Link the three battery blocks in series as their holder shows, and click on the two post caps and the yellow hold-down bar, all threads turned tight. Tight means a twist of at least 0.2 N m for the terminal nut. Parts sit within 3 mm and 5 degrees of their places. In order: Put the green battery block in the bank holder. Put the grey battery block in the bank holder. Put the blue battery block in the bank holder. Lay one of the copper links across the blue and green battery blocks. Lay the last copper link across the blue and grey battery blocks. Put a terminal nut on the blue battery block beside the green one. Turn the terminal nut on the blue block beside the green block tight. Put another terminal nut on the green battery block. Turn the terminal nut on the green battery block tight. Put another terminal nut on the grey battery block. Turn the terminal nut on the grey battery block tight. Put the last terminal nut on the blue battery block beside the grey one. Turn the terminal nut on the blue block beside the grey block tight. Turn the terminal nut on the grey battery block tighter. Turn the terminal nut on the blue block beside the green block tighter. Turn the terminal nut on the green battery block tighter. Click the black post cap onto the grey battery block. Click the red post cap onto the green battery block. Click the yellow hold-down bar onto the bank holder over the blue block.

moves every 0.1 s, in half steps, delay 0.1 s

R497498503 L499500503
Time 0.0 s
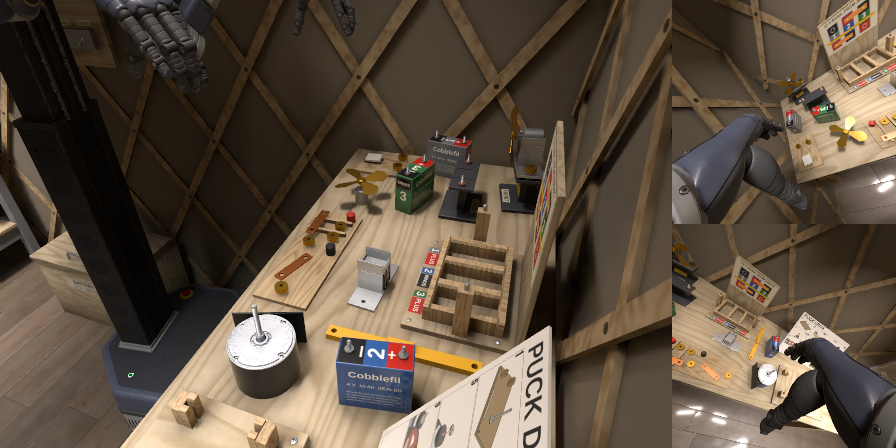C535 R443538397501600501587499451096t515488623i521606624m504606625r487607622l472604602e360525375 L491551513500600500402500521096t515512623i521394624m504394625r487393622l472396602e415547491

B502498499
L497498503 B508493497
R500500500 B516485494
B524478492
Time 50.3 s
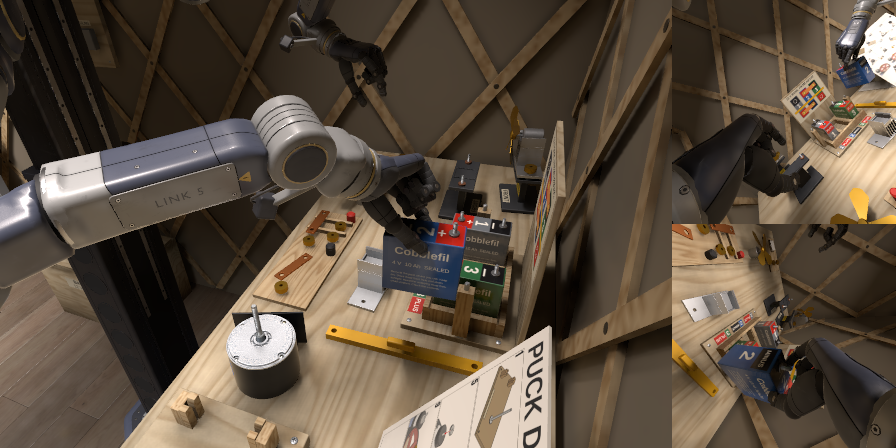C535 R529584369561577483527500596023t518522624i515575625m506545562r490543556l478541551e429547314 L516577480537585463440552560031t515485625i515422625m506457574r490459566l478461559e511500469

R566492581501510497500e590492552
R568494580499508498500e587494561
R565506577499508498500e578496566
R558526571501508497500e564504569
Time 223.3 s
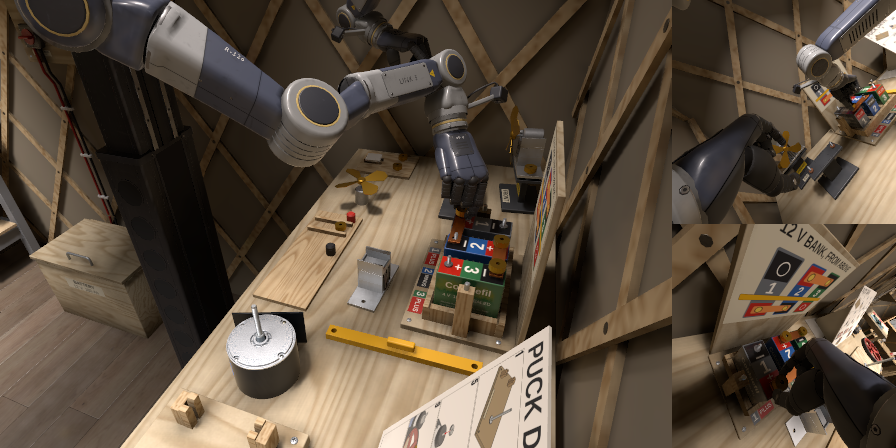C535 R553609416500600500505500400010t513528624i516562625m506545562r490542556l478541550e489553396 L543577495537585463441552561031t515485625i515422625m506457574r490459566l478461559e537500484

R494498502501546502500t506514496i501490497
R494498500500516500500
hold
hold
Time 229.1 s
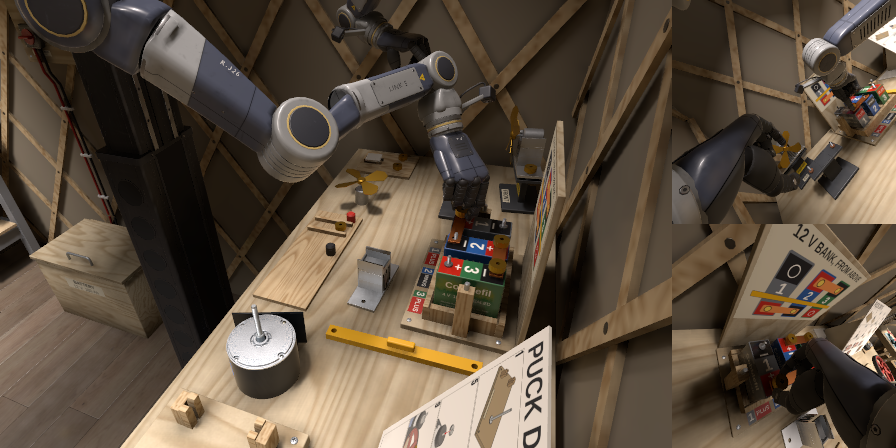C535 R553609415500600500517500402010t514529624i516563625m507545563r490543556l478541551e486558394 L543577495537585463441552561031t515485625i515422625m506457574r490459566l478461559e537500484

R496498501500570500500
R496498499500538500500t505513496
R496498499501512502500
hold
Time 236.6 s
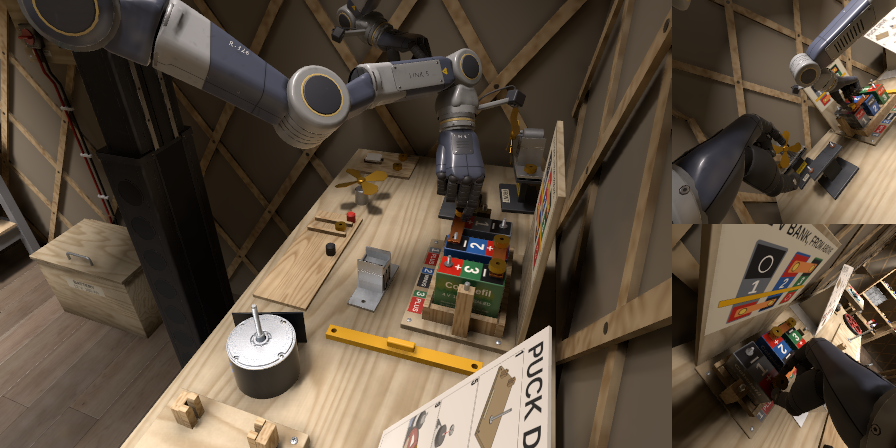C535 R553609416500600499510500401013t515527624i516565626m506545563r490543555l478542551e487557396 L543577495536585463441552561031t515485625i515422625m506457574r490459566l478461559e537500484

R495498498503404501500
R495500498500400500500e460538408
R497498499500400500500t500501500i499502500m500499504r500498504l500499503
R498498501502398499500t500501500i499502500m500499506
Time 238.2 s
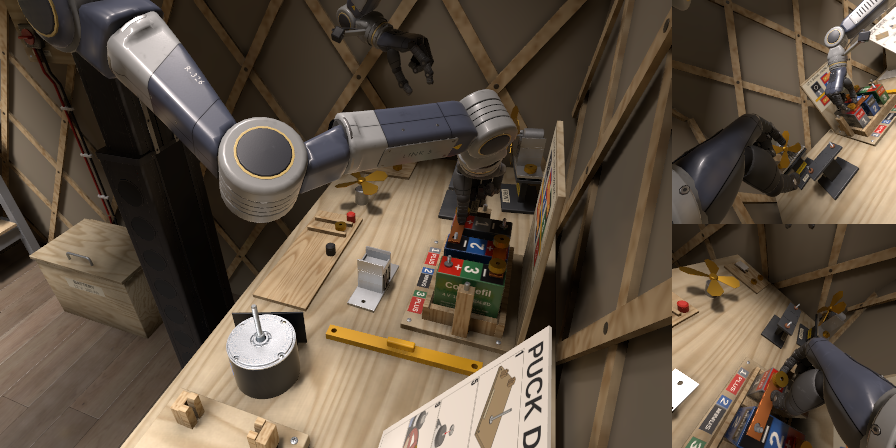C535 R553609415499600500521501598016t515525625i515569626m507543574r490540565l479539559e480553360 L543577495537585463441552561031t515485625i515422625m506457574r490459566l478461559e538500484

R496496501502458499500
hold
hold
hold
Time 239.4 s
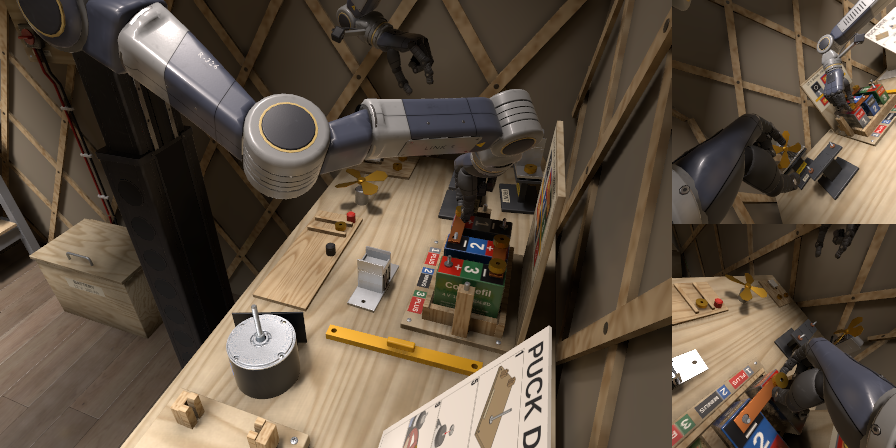C535 R553609416499600500507500600009t515530625i516565625m507543574r490540565l479539559e483552363 L543577495537585463441552561031t515485625i515422625m506457574r490459566l478461559e538500484

R497500497498544501500t502514496m500500497r500500497l501501497
R497500497498570501500m500500497r500500497l501501497
R495500498500580500500m500500497r500500497e447540468
R495500498502582499500m500500497r500500497l500500498
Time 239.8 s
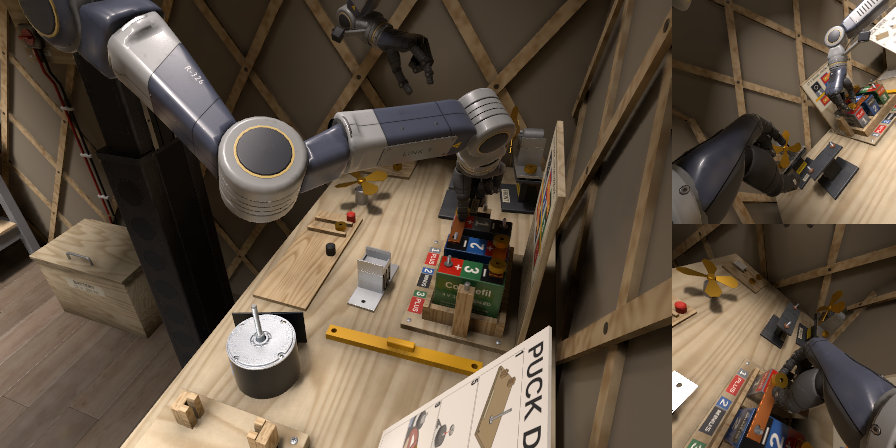C535 R553609416499600499550501587008t515531625i515565626m507543569r490540561l479540555e474557356 L543577495537585463441552561031t515485625i515422625m506457574r490459566l478461559e537500484

R497500499500584500500m500500497r500500497l500500498e462534494
R497500499500584500500
R497500499500584500500m500500497r500501497l500501498
R497500499498588501500
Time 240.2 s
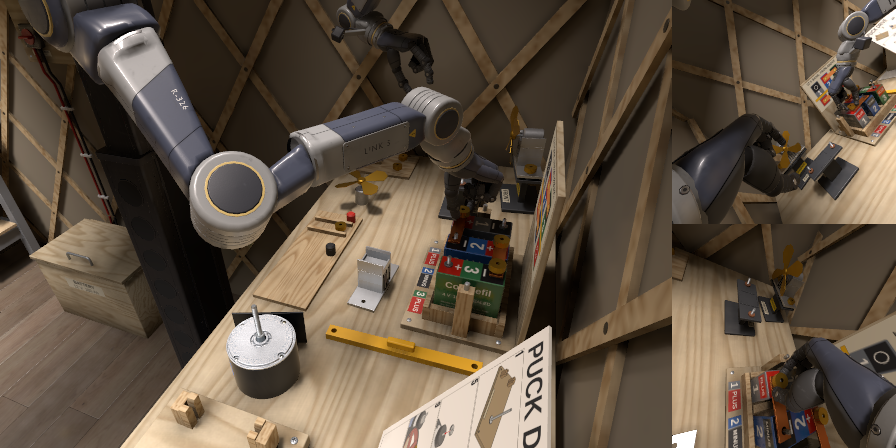C535 R552609416499600501592501540008t515531625i515565626m507543566r490541558l479540553e467565356 L543577495537585463441552561031t515485625i515422625m506457574r490459566l478461559e537500484

R497500499498596501500
R497500499498604501500m500501498r499501499l500501499e525514561
R499500498498610501500
R499500496498614501500
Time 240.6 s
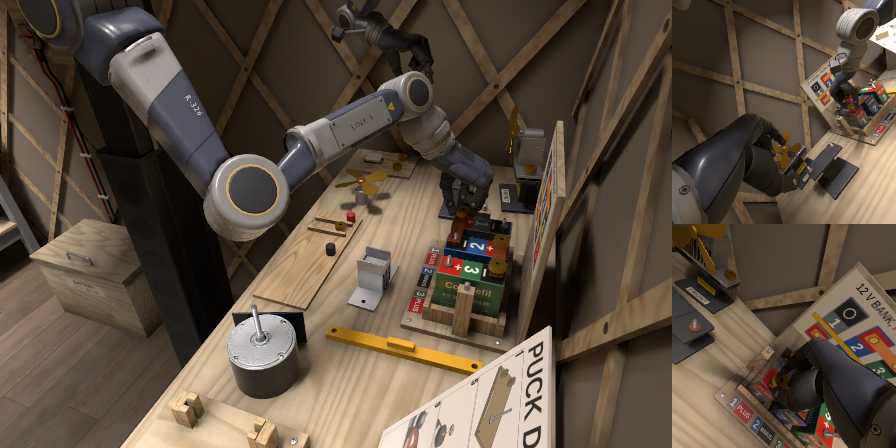C535 R552609416499600501594501465009t515530625i515564626m507544564r490542556l478542551e472569369 L543577495537585463441552561031t515485625i515422625m506457574r490459566l478461559e537500484

R499500496498614501500e557474592
R499500498496612501500
R499498498498610501500
R497498499497604499500i502489496m500501499r500501499
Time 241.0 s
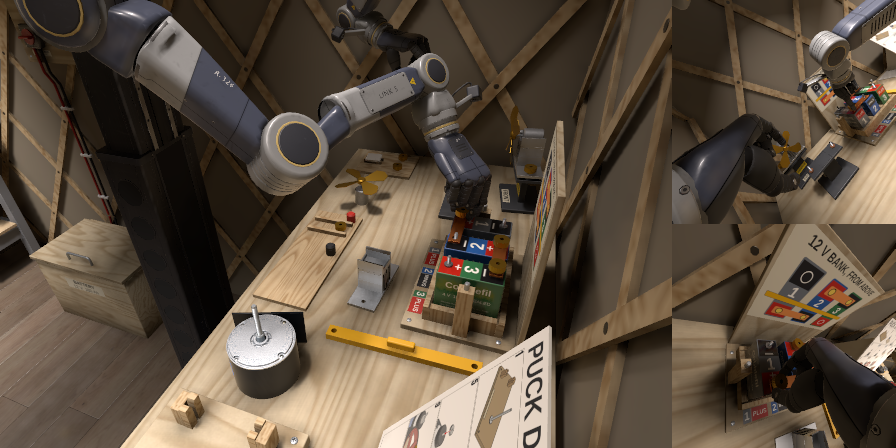C535 R553609416499600501535501406010t514529625i515563625m507544563r490542556l478542551e483562390 L543577495537585463441552561031t515485625i515422625m506457574r490459566l478461559e537500484

R497500497497590499500
R497498497500568500500
R497498497502536499500
hold
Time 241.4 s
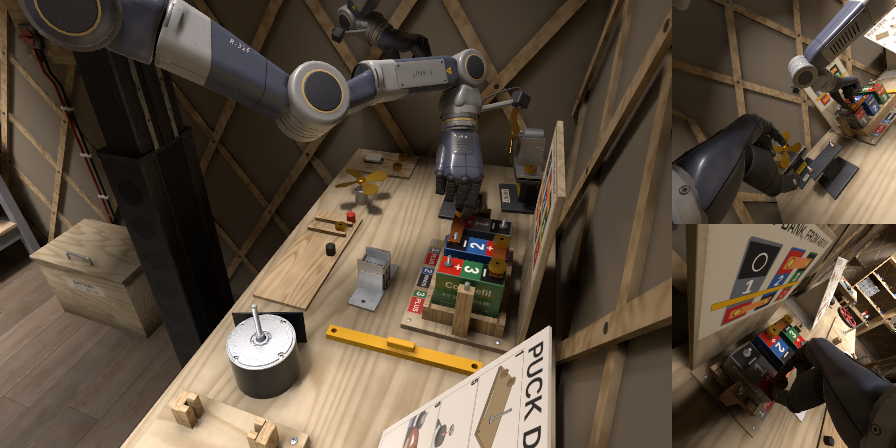C535 R553609416499600500484500401010t514529625i516563625m507545562r490543556l478542551e489552404 L543577495537585463441552561031t515485625i515422625m506457574r490459566l478461559e537500484

R497498497
R497498497500500500500t504515495
hold
R497498499
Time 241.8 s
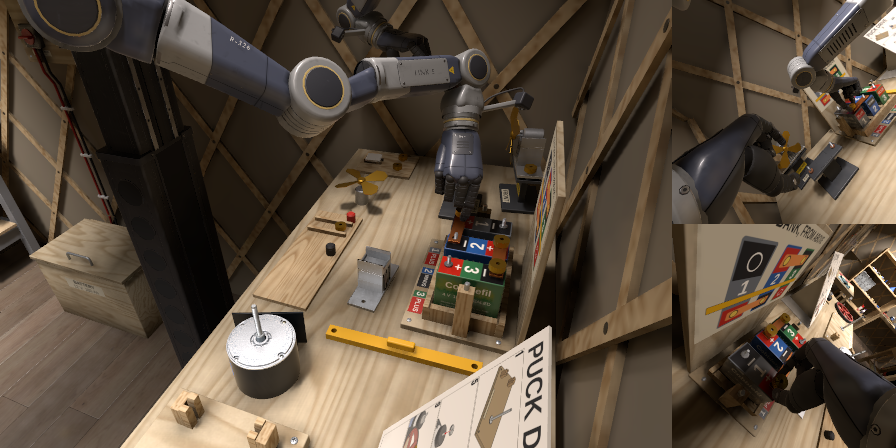C535 R552609416499600500484500401010t514529624i516563625m507545562r490543556l478542551e489552405 L543577495537585463441552561031t515485625i515422625m506457574r490459566l478461559e537500484

Rt503510498i501493498
R497498499500498500500t500502500i500498500
R497498497500486500500t500499500i500501500
R497498497500458500500t500498500i500502500e489530455
R497498497500432500500t500497500i500503500
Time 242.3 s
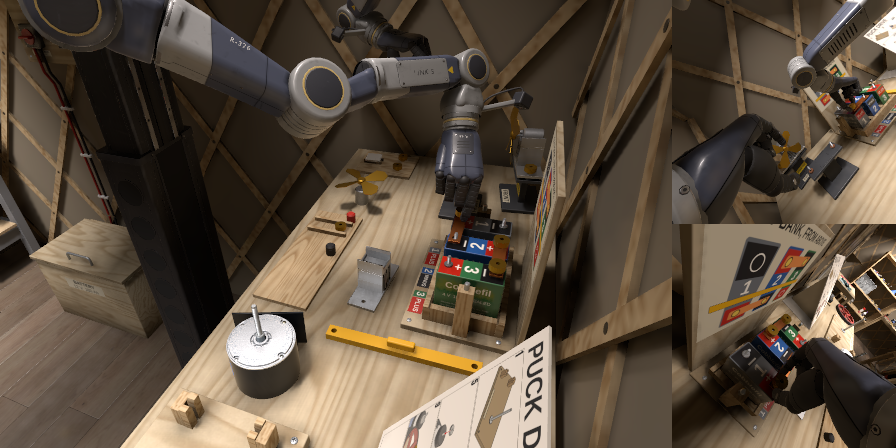C535 R553609416499600500493500400013t514527625i515565625m507545562r490543556l478542551e488555400 L543577495537585463441552561031t515485625i515422625m506457574r490459566l478461559e537500484

R495500498502414499500t500498500
R495500498502404499500i500501500
R496498499500400500500i500499500e457536413
R498498501500398500500t500499500m500500501r500500501
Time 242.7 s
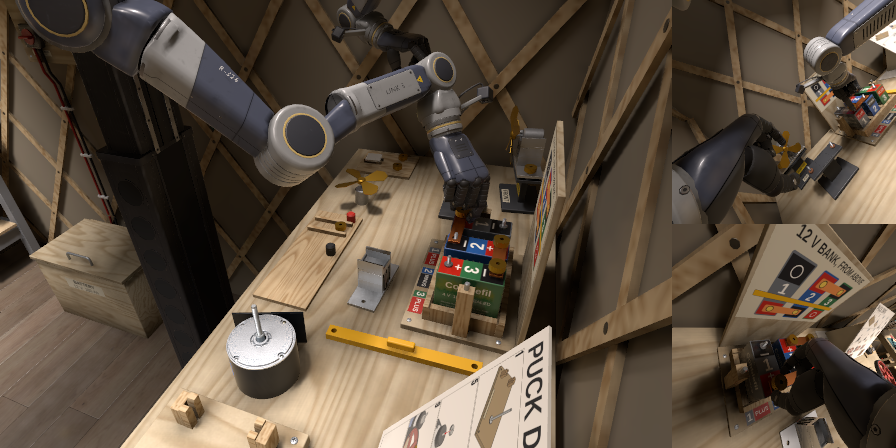C535 R552609415499600500556501417016t514525625i515567625m507545562r490543556l478542551e479566381 L543577495536585463441552561031t515485625i515422625m506457574r490459566l478461559e538500484

R499498503502398499500i500501500m500499505r500498503l500500502
R498498501502398499500t501500500m500499506r500498506l501498505e454512423
R497498499502398499500m499500506r500499504l500499503
R497498499502400499500m499500506l501498505
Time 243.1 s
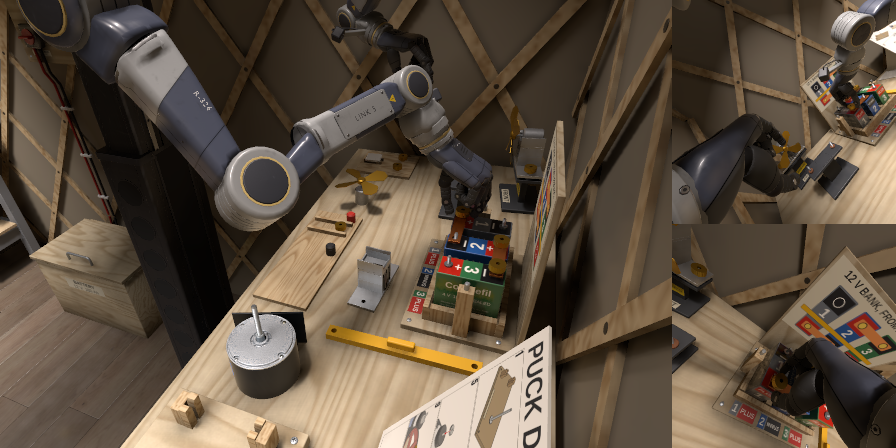C535 R552609416499600500598501481016t514524625i515568625m507544567r490541560l478541554e469569364 L543577495537585463441552561031t515485625i515422625m506457574r490459566l478461559e538500484

R497498499502406499500m500499505r500500502e490478446
R499498498502412499500m500499504
R501498496500414500500m500500502r500500502l500500502
R501498497501414502500r500500502
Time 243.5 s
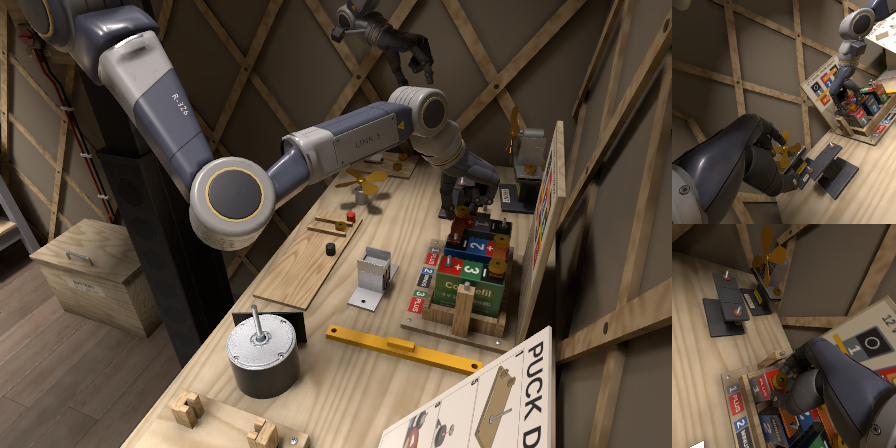C535 R552610416499600499587501550016t515525625i516568625m506543573r490541563l479539558e468563355 L543577495537585463441552561031t515485625i515422625m506457574r490459566l478461559e537500484

R499498498503414501500r500500502
R500496500502414499500r500500502
R498496501502416499500
R498496501502422499500
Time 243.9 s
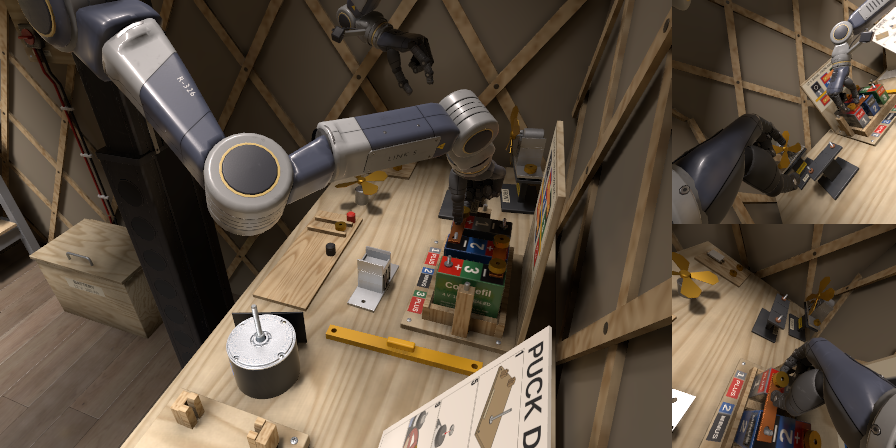C535 R553609415499600499538501592016t515525625i516569625m506544574r490541565l478539559e478556359 L543577495537585463441552561031t515485625i515422625m506457574r490459566l478461559e537500484

R498498501502438499500
R496498501502468499500
R496498499500490500500
hold
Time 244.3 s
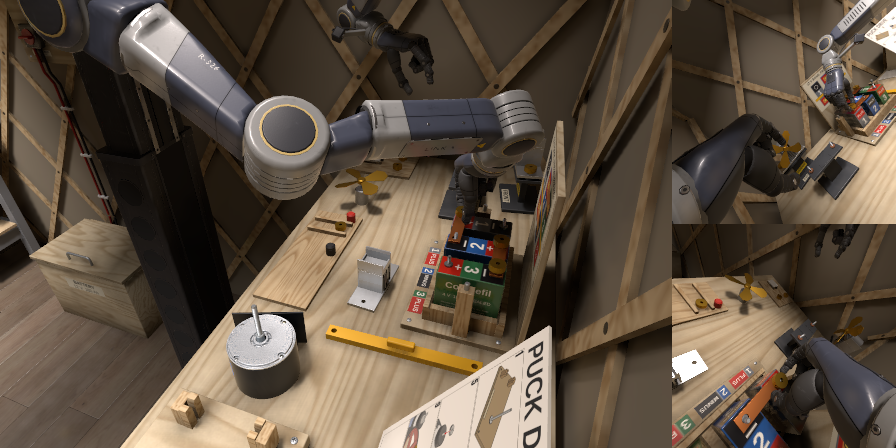C535 R553609416499600501503499600016t515525625i516568625m506544574r490541566l479539559e484552364 L543577495537585463441552561031t515485625i515422625m506457574r490459566l478461559e538500484

hold
hold
Rt500503500i499499500
R500498500499502498500t500507500i499495500
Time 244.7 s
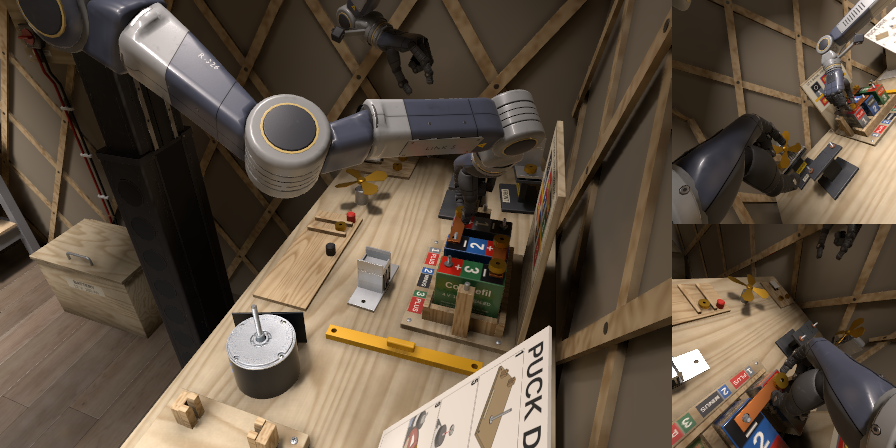C535 R553609415499600500503500600015t515525625i515568625m506544574r490541566l479539559e484552365 L543577495537585463441552561031t515485625i515422625m506457574r490459566l478461559e537500484

Ri500495500
R496500499500504500500t500506500i500494500
R496500499500512500500t501504499i501496499
R496500499500522500500t501508497i501492497m500500499r500500499l500500499e487506481
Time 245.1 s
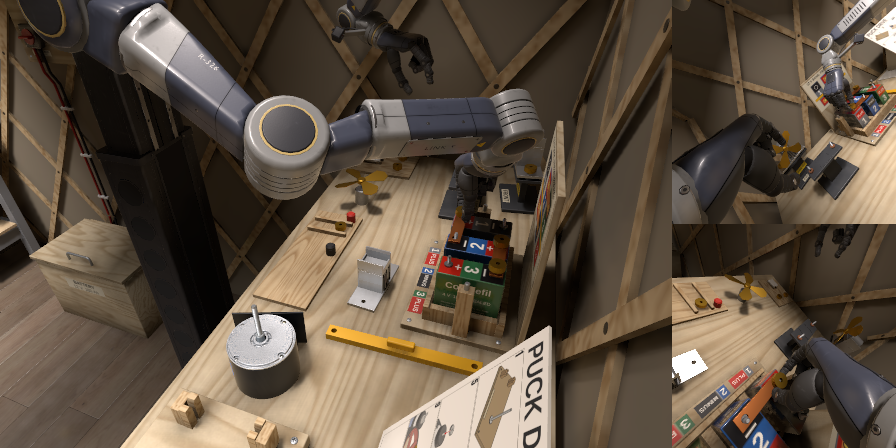C535 R553609416500600500507500600010t514529625i515565626m506544574r490541566l479539559e483553363 L543577495537585463441552561031t515485625i515422625m506457574r490459566l478461559e537500484

R497500497500546500500t502513496i502488496m500500497r500500497l501500497
R497500497500570500500t502514496i502487496
R496498499500582500500m500500497r500500497l501501497e447544474
R496498499500586500500m500500497r500500497l501500498
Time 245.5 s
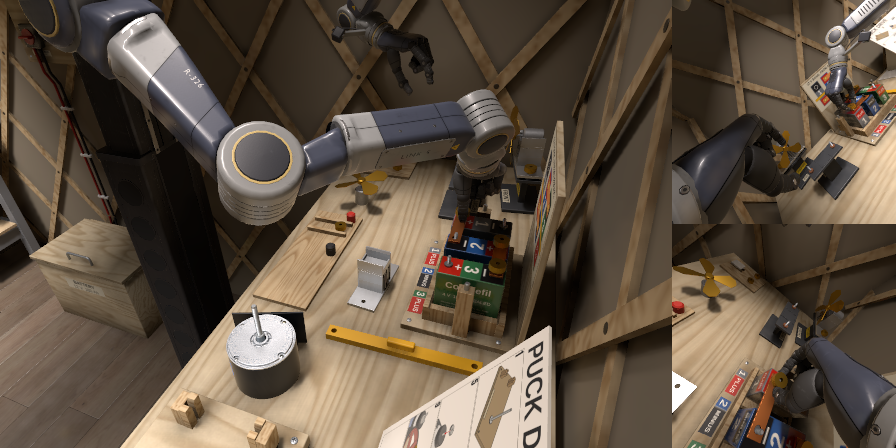C535 R553609416499600500552501586008t514531624i516565625m506544571r490540562l479540556e473559356 L543577495537585463441552561031t515485625i515422625m506457574r490459566l478461559e537500484

R496498499500588500500t503513496m500500497l500500498
R497500499500588500500m500500497r500500497l500500498e472534512
R498500501500588500500
R496498501498592501500m500500497r500501497l500501498
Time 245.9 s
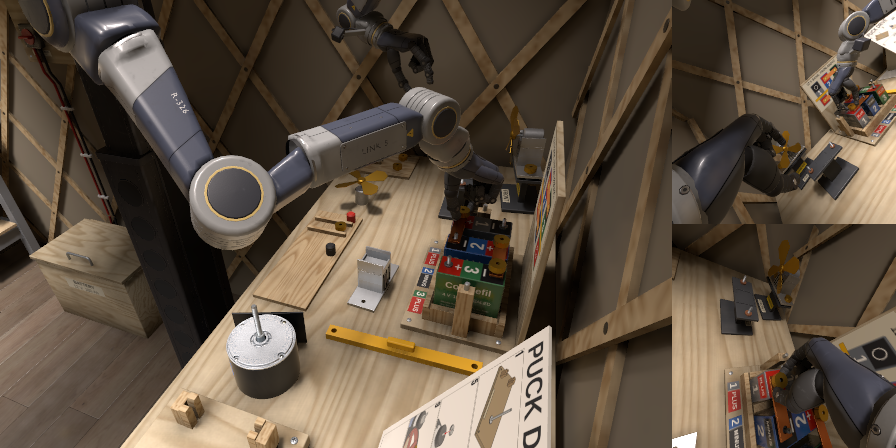C535 R553609415499600500594501535009t514530624i516564625m506544567r490540559l479540554e467567358 L543577495537585463441552561031t515485625i515422625m506457574r490459566l478461559e537500484

R498498501498598501500
R498500501498606501500t503513497m500500497l500501498
R497500499498612501500e547494575
R497498499498614501500t504514496i501489497m500501498r500501499l500501499
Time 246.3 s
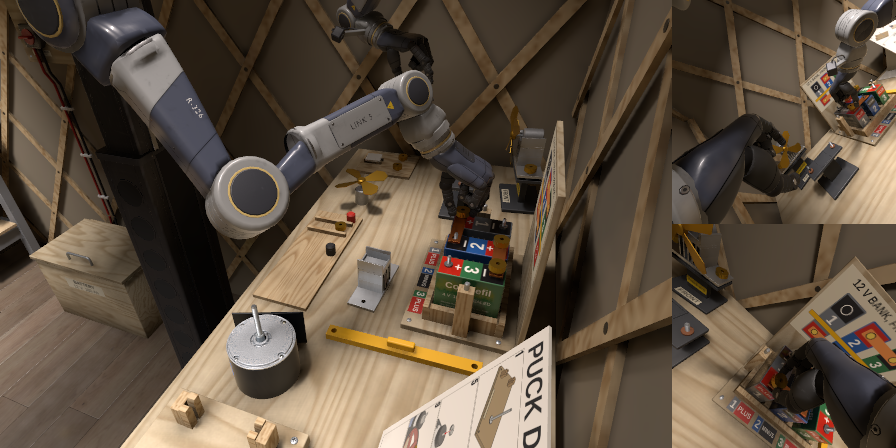C535 R552609415499600501591501458009t514530624i516564625m507544564r490541557l478541552e472570372 L543577495537585463441552561031t515485625i515422625m506457574r490459566l478461559e537500484

R500498500498614501500
R500500500496612501500e559456598
R497498499496610501500r499501499
R499498498498602501500
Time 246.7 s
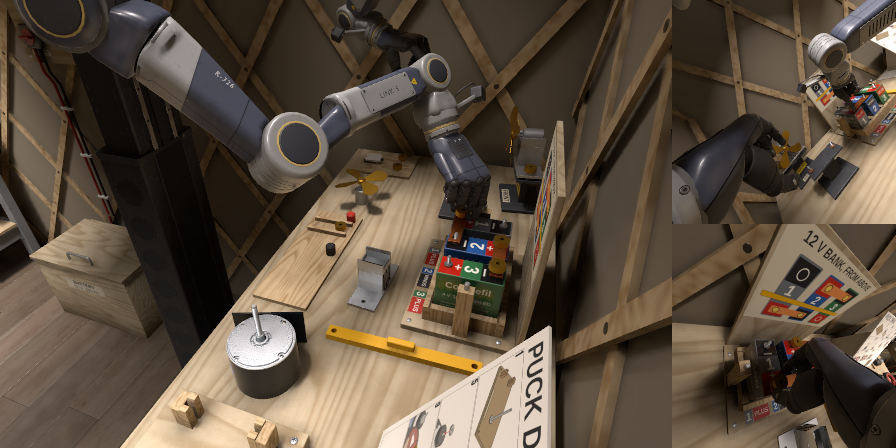C535 R553609416500600500529500404010t513529625i515563625m507545563r490542556l478542551e483562392 L542577495537585463441552561031t515485625i515422625m506457574r490459566l478461559e537500484

R499498498499588503500
R496498499501560502500
R496498499500526500500t507515496
hold
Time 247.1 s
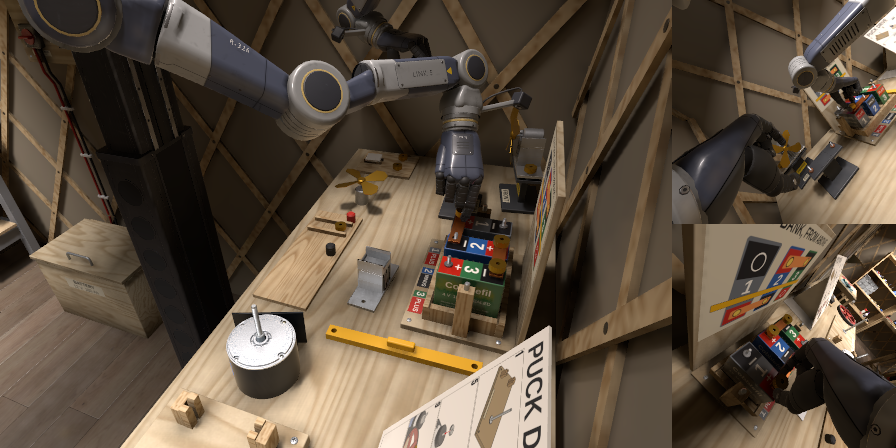C535 R553610416500600500485500401010t513529624i515563625m507545563r490543556l478542551e489552405 L543577495537585463441552561031t515485625i515422625m506457574r490459566l478461559e537500484

R495498498501502502500
hold
R497498499
hold
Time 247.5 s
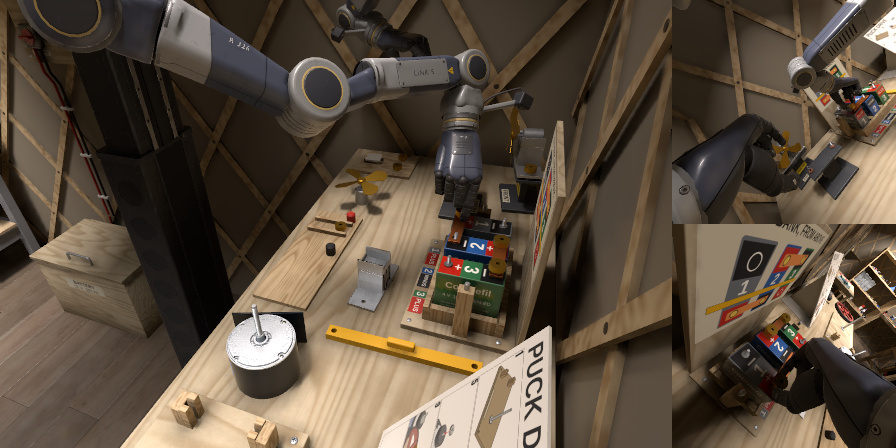C535 R553610416500600500484500401010t514529624i515563625m507545563r490543556l478542551e489552405 L543577495537585463441552561031t515485625i515422625m506457574r490459566l478461559e537500484

hold
R497498497501498502500t503508498i501495499
R497498497501490502500t499500500i500499500
R499498496500462500500t500499500i500502500
R497498497500434500500t500498500i500503500
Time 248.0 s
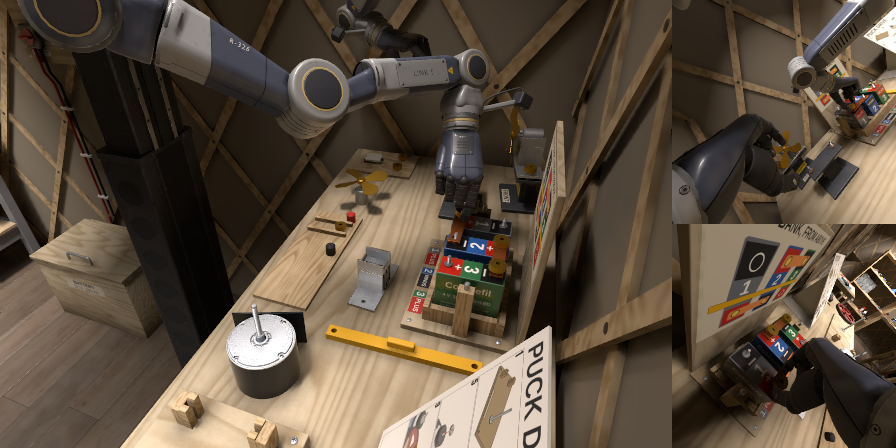C535 R553609416500600500491500400012t513528625i515564625m507545563r490543556l478542551e487556401 L543577495537585463441552561031t515485625i515422625m506457574r490459566l478461559e537500484

R493500498501412502500t501498500i500503500e468552418
R494500500501398502500
R494498500501390502500
R494498500500386500500t500500499e447534406
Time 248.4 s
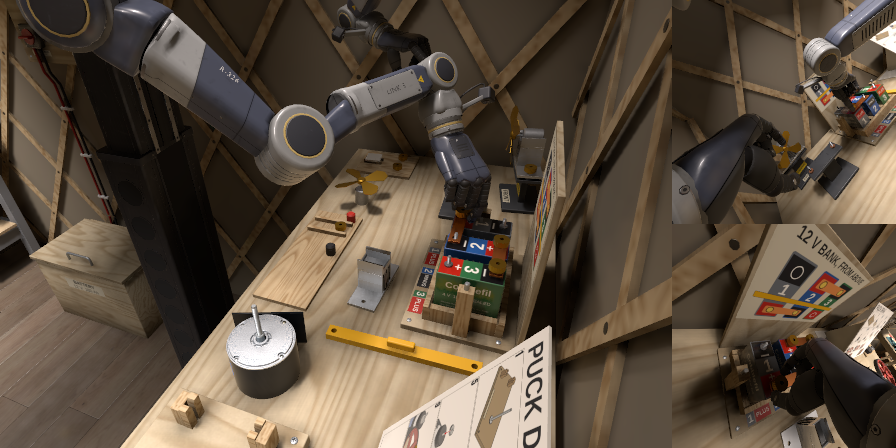C535 R553610415499600500557501418016t514525625i515567625m507545563r490543556l478542551e478567382 L543577495536585463441552561031t515485625i515422625m506457574r490459566l478461559e537500484

R496498501502384499500
R496498501502386499500m500499505r500498503l500500502
R498498501502392499500i500501500m500498507r500498506l501498505e465498430
R498498501502400499500m500498508r500498506l500499503
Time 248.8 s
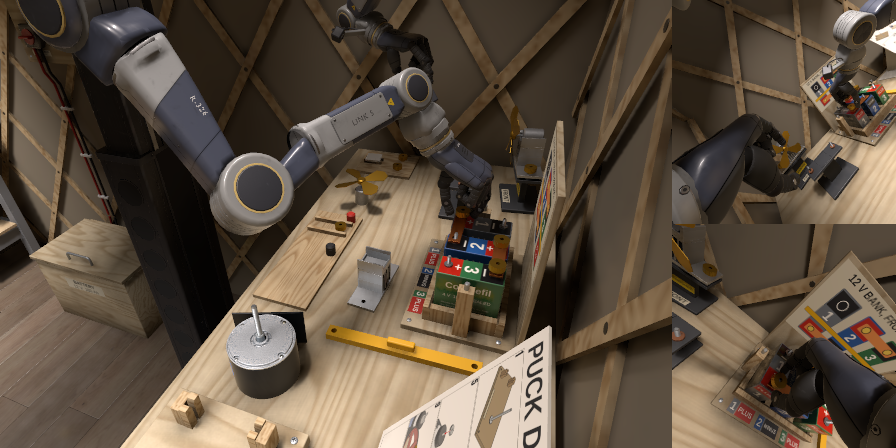C535 R552610415499600500600501491016t514525624i515567625m507544565r490541558l478542552e467570364 L543577495537585463441552561031t515485625i515422625m506457574r490459566l478461559e537500484

R499498498502406499500m500500505r500500502l501498505
R499498498503410501500m500501503r500500502
R501496497503414501500r500500502
R500496500503416501500m500500502l500500502
